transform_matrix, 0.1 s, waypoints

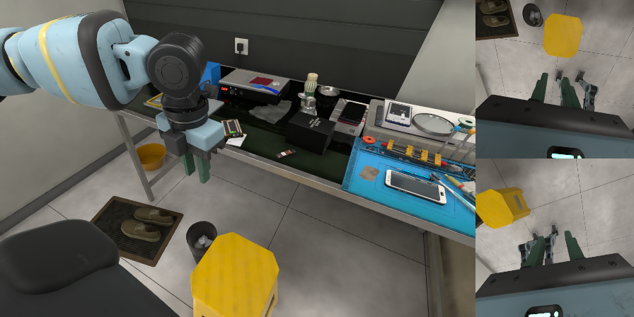R 420 -267 193, 0 0 -100, -1 -100 0, 38. L 420 287 192, 0 0 -100, -2 -100 0, 28. Base. Camera 201 47 504, 63 41 -66, 55 -84 0
right matrix: 1.000 -0.006 -0.003 0.420 -0.006 -1.000 0.005 -0.267 -0.003 -0.005 -1.000 0.193; gripper: 0.038
left matrix: 1.000 -0.018 0.002 0.420 -0.018 -1.000 0.003 0.287 0.002 -0.003 -1.000 0.192; gripper: 0.028
base: 0.000 0.000 0.000

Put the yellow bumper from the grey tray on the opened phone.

right matrix: 1.000 -0.010 -0.003 0.421 -0.010 -1.000 0.005 -0.267 -0.003 -0.005 -1.000 0.193
left matrix: 1.000 -0.024 0.002 0.421 -0.024 -1.000 0.004 0.285 0.002 -0.005 -1.000 0.191
base: -0.008 0.013 -0.006
